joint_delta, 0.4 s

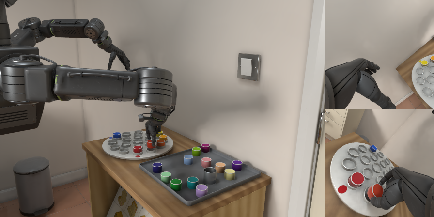R joints 87 38 -109 93 106 -35 -32, 518 -72 52, 0 -1 -100, 25 97 -1, 17, tips 13 19 104, 13 60 105, 6 37 53, -8 34 48, -18 34 43. L joints 128 54 -115 112 81 -67 59, 536 216 303, 0 0 -100, -100 0 0, 81, tips 13 10 103, 18 -89 104, 3 -90 105, -11 -90 102, -24 -88 86. Torso joints 741. Base. Camera -52 -960 481, 55 79 -27, 82 -58 -1

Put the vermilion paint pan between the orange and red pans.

R495501502499501505497485t501512497i501487497m500500500r500500501l500500500 B500500500
